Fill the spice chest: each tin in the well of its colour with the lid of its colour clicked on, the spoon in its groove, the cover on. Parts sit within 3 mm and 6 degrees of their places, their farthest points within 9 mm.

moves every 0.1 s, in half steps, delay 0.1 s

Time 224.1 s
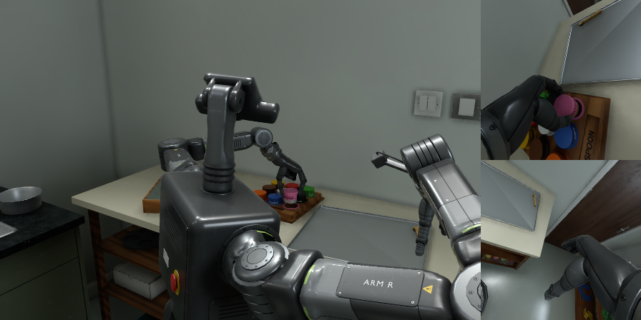C517 R595603446500600500575500566096t515488623i521606624m504606625r487607622l472604602e574578354 L541640611500600500401500487044t516483624i523424625m506424625r490457556l478458551e444598584

hold
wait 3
L502496495
hold
L502496495
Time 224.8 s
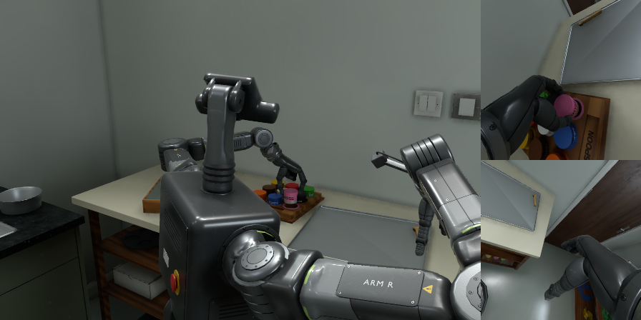C517 R595603446500600500575500566096t515488623i521606624m504606625r487607622l472604602e574578354 L541640611500600500401500487044t516483624i523424625m506424625r490457556l478458551e444598584

Lt501473494i499513498m500512497
hold
hold
L502506499
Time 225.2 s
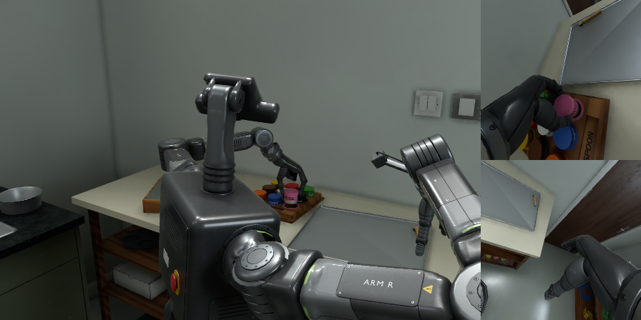C517 R595603446500600500575500566096t515488623i521606624m504606625r487607622l472604602e574578354 L541640610500600500401500487044t515483624i524424626m506424625r490457556l478458551e444597584

L502514499
L502518499
L501518497
L501518497
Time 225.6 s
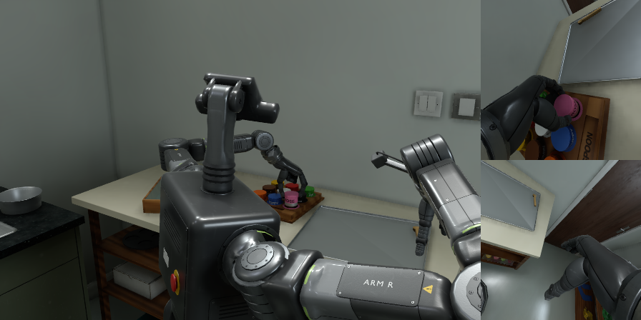C517 R595603446500600500575500566096t515488623i521606624m504606625r487607622l472604602e574578354 L541643611500600500401500487044t515483624i524424626m506424625r490457556l478458551e444598584

L499520498
L499518498
L499516498
L501508497
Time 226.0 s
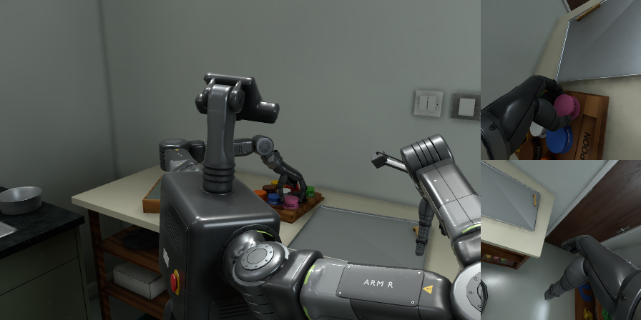C517 R595603446500600500575500566096t515488623i521606624m504606625r487607622l472604602e574578354 L541647611500600500401500487044t515483624i524424626m506424625r490457556l478458551e444598584

hold
hold
L499498498
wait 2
Lt501480496i499511498m500510497
Lt500493499i499504499m500503499
Lt500501500i500499500m500499500
Lt500501500i500498500
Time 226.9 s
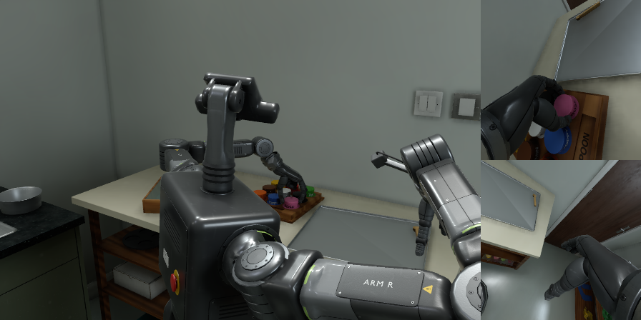C517 R595603446500600500575500566096t515488623i521606624m504606625r487607622l472604602e574578354 L541648611500600500401500487044t515483624i524423625m506424625r490457556l478458551e444598584

Lt500501500i500498500m500498500
Lt500502500i500498500m500498500
Lt500505500i500495500m500494500r500501501l500501501
Lt500506500r500501502
Lt500503500r500501505l501502505
Lm500499500r500501504l501501504
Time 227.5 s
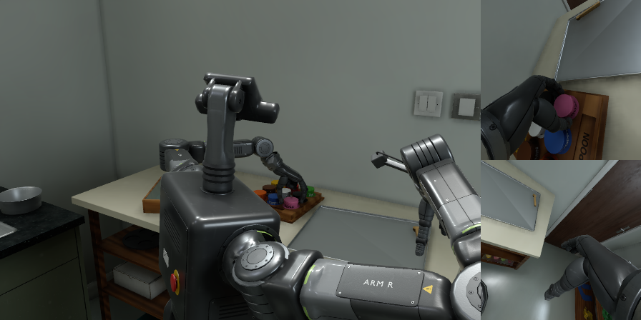C517 R595603446500600500575500566096t515488623i521606624m504606625r487607622l472604602e574578354 L541649611500600500401500487056t515489624i524418626m506418625r490458557l478459551e444598584

L501494497r500501507l501501506
L501484497
L505468496t500496500i500503500m500503500r500501505l500501504
L520448485500502500500t500491500i500508500m500508500
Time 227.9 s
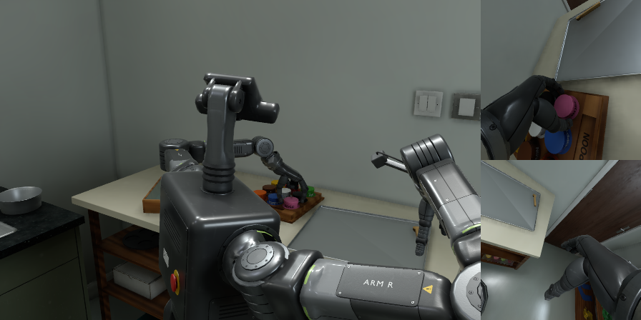C517 R595603446500600500575500566096t515488623i521606624m504606625r487607622l472604602e574578354 L542648611500600500401500487058t515490624i524417625m506417625r490459564l479460558e444598584

L542436471500504500500t500488500i500512500m500512500
L569454453500508500500t500489500i500512500m500512500e555464512
L589478439500512500500t500490500i500511500m500511500e575454512
L601496431500514500500t500496500i500506500m500505500
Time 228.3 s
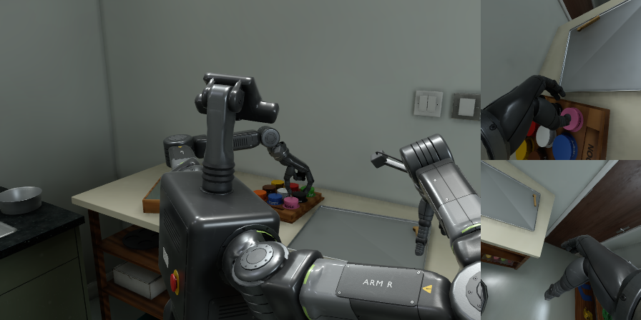C517 R595603446500600500575500566096t515488623i521606624m504606625r487607622l472604602e574578354 L549638606500600500401500489036t515479624i524428626m506428625r490460566l478461560e450594586

L603498430500512500500t500497500i500504500m500504500
L603498430500512500500t500501500m500501500
L601498431502512499500t500494499i499504499m500504499r500500499l501500499
L601498431502512499500t500498500i499500500m500501500r500499500l501500500e604468489
